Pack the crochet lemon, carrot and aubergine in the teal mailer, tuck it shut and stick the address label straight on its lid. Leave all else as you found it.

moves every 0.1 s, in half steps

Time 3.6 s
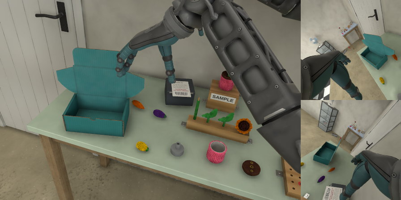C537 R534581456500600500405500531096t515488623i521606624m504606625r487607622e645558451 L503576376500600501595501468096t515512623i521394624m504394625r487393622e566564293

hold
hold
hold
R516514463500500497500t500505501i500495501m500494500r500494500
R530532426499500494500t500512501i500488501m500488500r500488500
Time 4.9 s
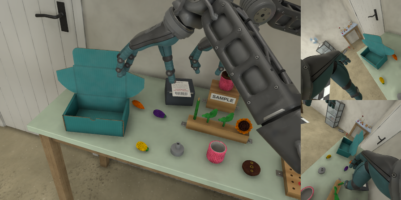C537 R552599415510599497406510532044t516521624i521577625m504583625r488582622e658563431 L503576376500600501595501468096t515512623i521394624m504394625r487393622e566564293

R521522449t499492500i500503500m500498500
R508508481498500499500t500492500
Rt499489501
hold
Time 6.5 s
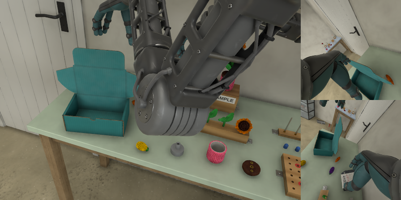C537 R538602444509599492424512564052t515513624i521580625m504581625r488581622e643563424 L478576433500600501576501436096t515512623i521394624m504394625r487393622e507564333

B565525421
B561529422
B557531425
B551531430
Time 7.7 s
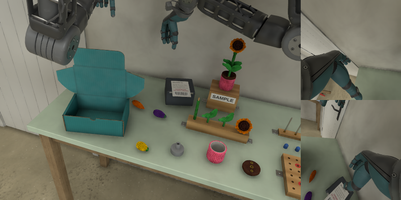C537 R524602473504599489461512591052t515513624i521580625m504581625r488581622e609563408 L466576490500600501539501408096t515512623i521394624m504394625r487393622e447564387

hold
hold
hold
hold
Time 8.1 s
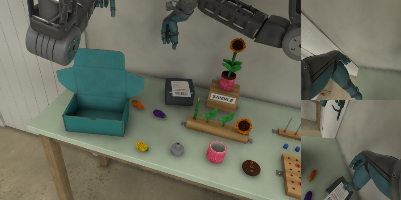C537 R525602473504599489460512591052t515513624i521580625m504581625r488581622e609563408 L466576490500600501540501408096t515512623i521394624m504394625r487393622e447564387

L497498493500496500500t500499500i500501500m500501500r500501500
L479492461500480500500t500489501i500512501m500512500r500512500e486502475
L458484424500462500500i500513501e483506451
L449482405499454502500t500485501i500513501m500512500r500512500
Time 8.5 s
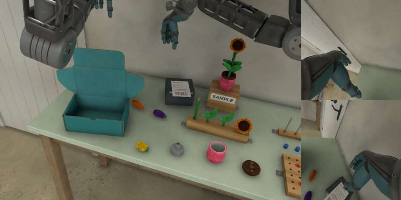C537 R524602473504599489460512591052t515513624i521580625m504581625r488581622e609563408 L461574481500600501552501415084t515503624i521405625m504403625r488403622e445565382

L447484404499450502500t500487500i500512500m500512500r500512500
L447494404500450500500t500487500i500511500m500512500r500512500
L447508404500452500500t500488500i500510500m500512500r500512500
L450528408497452500500t500495500
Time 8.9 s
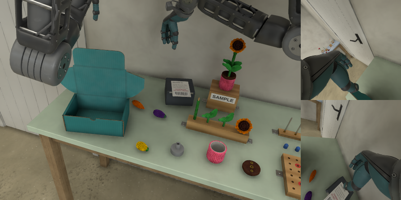C537 R524602473504599489460512591052t515513624i521580625m504581625r488581622e609563408 L450573461500600502579501439056t515488624i521418626m504417625r488417622e446566367

L452544412497454500500t500490499i500505499m500502499r500506500e506498419
R500500500 L454556416499458502500t500498500i500505500m500504500r500504500e507492414
L456566423499460502500t500497500m500504500r500504500e512488418
L461574431497464500500t501489498i500508499m500505499r500502500
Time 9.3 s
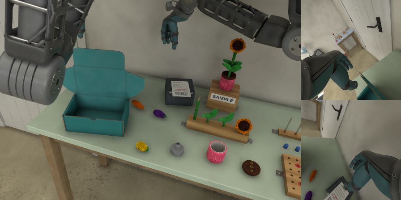C537 R524602473504599489460512591052t515513624i521580625m504581625r488581622e609563408 L440585443500600501594500467044t515483624i521424626m504422625r488423622e448565349

L465582439499468502500t500499500i500501500m500502500
L472592449500474500500i500499500
L480600462500480500500
L486604475500488500500e511494478
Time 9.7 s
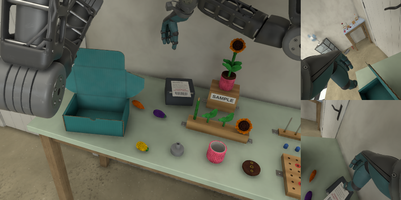C537 R524602473504599489460512591052t515513624i521580625m504581625r488581622e609563408 L434604432500600500599500486041t515481624i521426625m504424625r488424622e453562337

L490606486500492500500e504498491
L492606490e506502502
L496604492500496500500e509504509
L497598493e508506513
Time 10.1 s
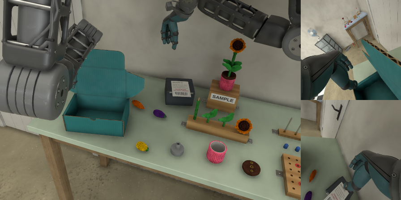C537 R524602473505599489460512591052t515513624i521580625m504581625r488581622e609563408 L433624430501600500599499490041t515481624i521425625m504424625r488424622e454562336

L497584498502498501500e507508517
L498550499
hold
hold
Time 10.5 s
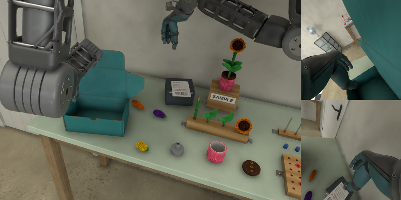C537 R525602473505599489460512591052t515513624i521580625m504581625r488581622e609563408 L433639429500600500600500491041t515481624i521425625m504424625r488424622e455563339

L500498500
hold
hold
L501524498t500495500i500505500m500505500r500505500
L501548498
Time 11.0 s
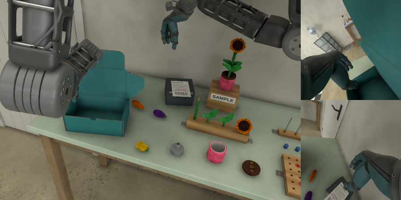C537 R524602473504599489460512591052t515513624i521580625m504581625r488581622e609563408 L433641429500600500600500491040t515481624i521426625m504425625r488425622e455564339

L501554498i500505500m500505500r500505500
L501548498t500496500i500505500m500505500r500505500
L501538498i500505500m500505500r500505500
L501526498t500497500i500505500m500505500r500505500
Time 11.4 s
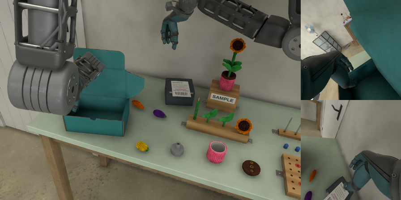C537 R524602473505599489460512591052t515513624i521580625m504581625r488581622e609563408 L433651428500600500600500491027t515475624i521433625m504432625r488432622e457565342

L500512500t500496500i500505500m500505500r500505500
Lt500496500i500505500m500505500r500505500
Lt500496500i500505500m500505500r500505500
Lt500496500i500505500m500505500r500505500
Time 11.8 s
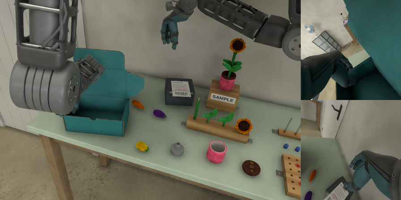C537 R524602473504599489460512591052t515513624i521580625m504581625r488581622e609563408 L433653429500600500600500491017t515471624i521439625m504438625r488438622e457565343

Lt500496500i500505500m500505500r500505500
Lt500496500i500506500m500505500r500505500
Lt500496500i500506500m500505500r500505500
L500500497500498500500t500495500i500506500m500505500r500505500
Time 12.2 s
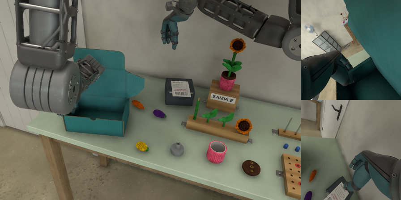C537 R524602473504599489460512591052t515513624i521580625m504581625r488581622e609563408 L433653429500600500600500491008t515467625i521445626m504444626r488444622e457565343

L502500490500488500500t499500500i500501499m500503500r500505500
L505500479500476500500t500494498i500504498m500501499e516502502
L507502469500466500500t501488496i499505497m500501498r500502499e523502502
L508502461500458500500t502483494i499507497m500502498r500503499e518502503
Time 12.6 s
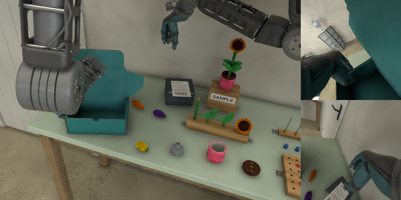C537 R524602473504599489460512591052t515513624i521580625m504581625r488581622e609563408 L434652424500600500600500507006t515468625i521447625m504446625r487446623e460565343

L516500457500450500500e501502506
L521500453499444502500t501486496m500503499r501503499e498502506
L525500454499442502500i500508497r501504498e501502508
L532500459500442500500i500509497e504502508
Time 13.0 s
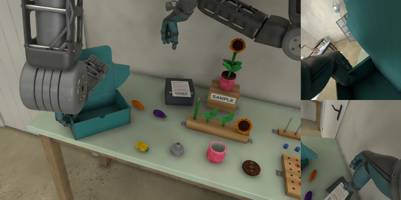C537 R524602473504599489460512591052t515513624i521580625m504581625r488581622e609563408 L438653415500600500589500545005t516466624i521446625m504446625r487447622e461566343

L534500463500444500500r500502499e510504510
L535500468498448499500e526504508
L533500474498454499500
L528500481500464500500
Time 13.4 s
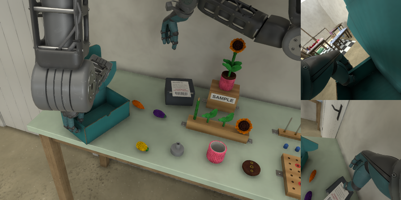C537 R524602473505599489460512591052t515513624i521580625m504581625r488581622e609563408 L444653408500600500569500573005t516466624i521446626m504446625r487447622e466566345

L517500490500478500500
hold
hold
hold
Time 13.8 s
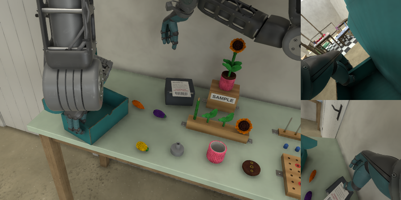C537 R524602473504599489460512591052t515513624i521580625m504581625r488581622e609563408 L447653406500600500558500581005t516466624i521447626m504446625r487447622e469566346

R455504498499488502500t500506500i500495500m500496500r500495500 Lt500490497i499506498m500502499
R407510496498476503500 Lt500496499i500502499m500501500r500501500
R385510497498470503500i500495500m500496500r500495500 L497498500t500501500i500499500m500499500r500499500
R387510497496470502500t500503500i500499500m500500501r500497500 L498496499t500503500i500497500m500497500r500497500
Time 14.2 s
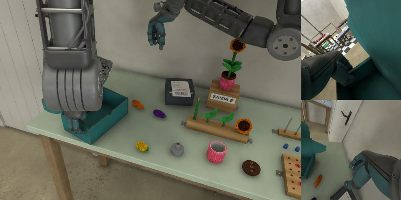C537 R509603472505599488448512584043t515518624i521576625m504577625r488577622e599567414 L447652406500600500558500581007t516468625i521446626m504446625r487447622e469566346

R389510498495470504500t501512498i500494499m500497500e435508574 L500486500t500505500i500495500m500494500r500495500
R387510497497470505500t500503499i500498500m500499500e446500594 L500472500t500516499i500482499m500482500r500480500
R391510499498470503500t501511498i500493499m500496499e446490604 L500446503t500520500i500479500m500477500r500475500
R389512495495472504500t500494501i500502501m500499500e440478607 L502422501500502500500t500514500i500480500
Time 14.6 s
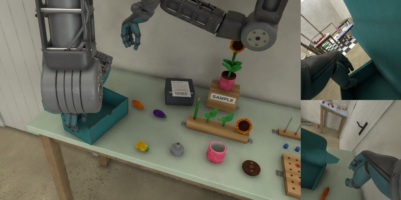C537 R485605472506599487430513570033t515525623i521572625m504575625r488575622e585567433 L447646406500600500558500581036t516481624i521431625m504430625r487429622e469566343

R390512496495472504500e431474591 L506410499500508500500m500490500
R400518500495474504500e424478556 L513416499500518500500
R426532497496480502500 L522446493498534499500
R458544497498488503500 L529478494498548499500
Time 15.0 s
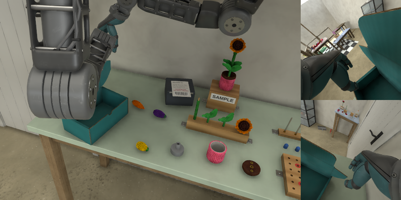C537 R464610471508599485418515555039t515520624i521574626m504574625r488575622e570563446 L449629406500600500569500573053t516487625i521420626m504420625r487419622e466563336

R484532498 L536500494500556500500e458484466
L536506494500558500500t499499500e455482471
L532508493500556500500e457482474
L533508494500556500500
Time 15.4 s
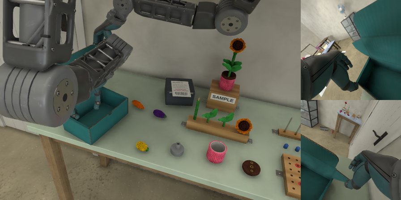C537 R462613471507599485417514554039t515520624i521574626m504574625r488575622e569562446 L457630405500600500592500538052t515487625i521420626m504420625r487419622e457560329

R503502500 L535510495500556500500
L533510494498556499500
L533508494500556497500
L533508494501554498500e454482492
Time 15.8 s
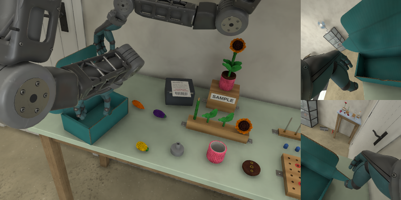C537 R462614471507599485417514554039t515520624i521574626m504574625r488575622e569563445 L464632404500600500600500497052t515487625i521420626m504420625r487419622e449556326

L535508493500554500500
L533508494500556500500
L533510494500556497500
L533510494498556499500
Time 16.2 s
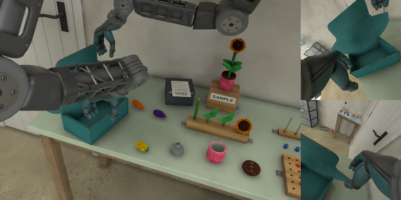C537 R462614471507599485417514554039t515520624i521574626m504574625r488575622e569562445 L472634402500600500590500457052t515487625i521420626m504420625r487419622e440553325

L533508494500554500500
L533508494501554498500e460486508
L532508496501556498500e458486512
L532508496500556500500e462488512
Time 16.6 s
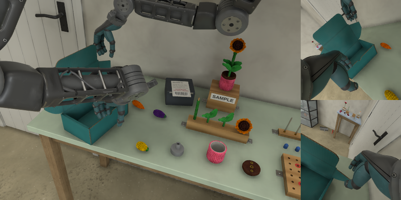C537 R462614471507599485417514554039t515520624i521574626m504574625r488575622e569563445 L479635401500600500565500424052t515487625i521420626m504420625r487419622e432550326

L533508494498556499500
L533510494498556499500
L533510494501554498500
L535508495501554498500
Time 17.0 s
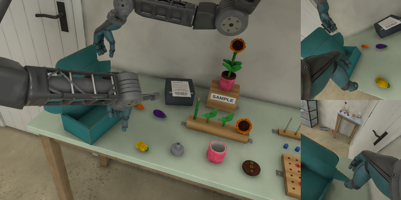C537 R462614471507599485417514554039t515520624i521574626m504574625r488575622e569563445 L487637400500600500529500404052t515487625i521420626m504420625r487419622e426548329

L533508494498556499500
L532508496498556499500
L533508494498556499500e473496532
L535508493498554499500e475500536
